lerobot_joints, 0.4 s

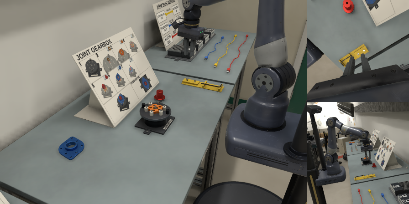R joints 26 21 90 0 69 -97, 423 -180 173, 0 -1 -100, 95 -33 0, 21. Torso joints 489. Base. Camera 99 924 584, 36 -78 -51, -91 -41 0
{"j1.pos": 26.3, "j2.pos": 20.8, "j3.pos": 90.4, "j4.pos": -0.3, "j5.pos": 68.6, "j6.pos": -97.1, "grip.pos": 19, "t1.pos": 489.1, "forward.pos": 0.0, "left.pos": 0.0, "turn_left.pos": 0.0}

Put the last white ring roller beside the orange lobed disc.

{"j1.pos": 27.8, "j2.pos": 24.4, "j3.pos": 86.1, "j4.pos": 2.0, "j5.pos": 69.3, "j6.pos": -95.2, "grip.pos": 24, "t1.pos": 489.1, "forward.pos": 0.1, "left.pos": 0.1, "turn_left.pos": 0.0}
